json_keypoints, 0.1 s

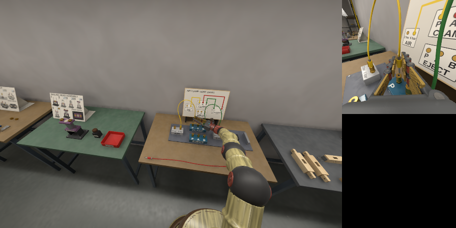R 897 -5 155, 65 75 -11, 76 -65 2, 16. Base. Camera 65 193 958, 74 4 -67, 5 -100 0
{"arm": {"points": [818.7, -95.6, 167.9, 882.9, 6.5, 155.0, 910.1, -16.8, 155.6]}, "base": [0.0, 0.0, 0.000]}

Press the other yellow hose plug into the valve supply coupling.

{"arm": {"points": [817.7, -93.1, 158.8, 888.0, 4.0, 147.6, 903.3, -9.1, 147.8]}, "base": [0.1, 0.1, 0.000]}
